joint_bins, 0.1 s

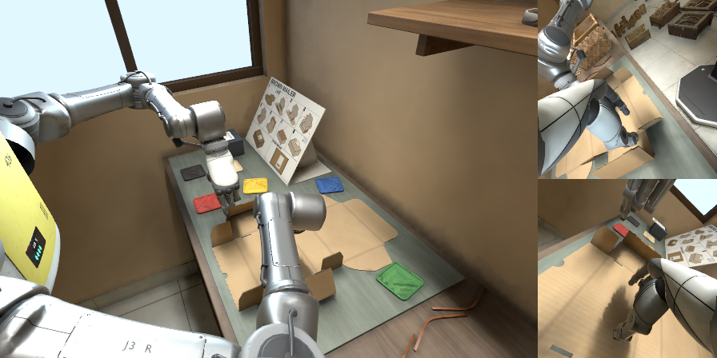R joints 59 41 -67 103 85 -54 -25, 593 -27 55, -1 -1 -100, 0 100 -1, 61, tips 10 -1 134, 16 104 135, 7 47 80, -11 43 71. L joints 64 58 -65 131 84 -65 -6, 492 103 153, 0 19 -98, -1 98 19, 23, tips 14 -24 134, 16 -78 136, 7 -47 80, -11 -43 71. Torso joints 728. Base. Camera 362 -557 690, 31 76 -58, 91 -42 -6

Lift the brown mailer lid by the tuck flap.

128 128 128 128 128 128 127 150 128 128 128 128 128 128 128 128 128 128 128 128 126 126 126 129 122 128 130 38 129 119 126 129 137 126 128 128 126 128 128 128 128 128 128 128
